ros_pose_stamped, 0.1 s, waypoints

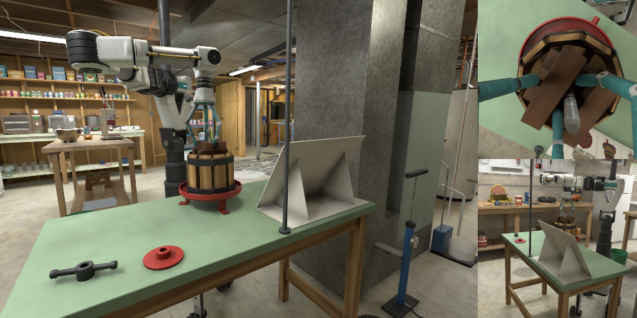R 375 -275 246, -2 -4 -100, 55 83 -4, 53, tips 0 -34 199, 28 17 199, -28 17 200. Base. Camera 865 -1029 342, -41 89 -18, 91 42 -1
pose: {position: {x: 0.3745, y: -0.2754, z: 0.2455}, orientation: {x: -0.289, y: -0.957, z: 0.022, w: 0.003}}
gripper: {position: 0.0534}
thumb: {thumb_x: 0.0000, thumb_y: -0.0338, thumb_z: 0.1995}
index: {index_x: 0.0279, index_y: 0.0165, index_z: 0.1991}
middle: {middle_x: -0.0283, middle_y: 0.0171, middle_z: 0.1996}
base: {forward: 0.0000, left: 0.0000, turn_left: 0.000}

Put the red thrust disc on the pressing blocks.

pose: {position: {x: 0.3742, y: -0.2765, z: 0.2613}, orientation: {x: -0.288, y: -0.957, z: 0.021, w: 0.003}}
gripper: {position: 0.0539}
thumb: {thumb_x: 0.0000, thumb_y: -0.0336, thumb_z: 0.1995}
index: {index_x: 0.0281, index_y: 0.0169, index_z: 0.1992}
middle: {middle_x: -0.0284, middle_y: 0.0170, middle_z: 0.1999}
base: {forward: 0.0001, left: -0.0001, turn_left: 0.000}
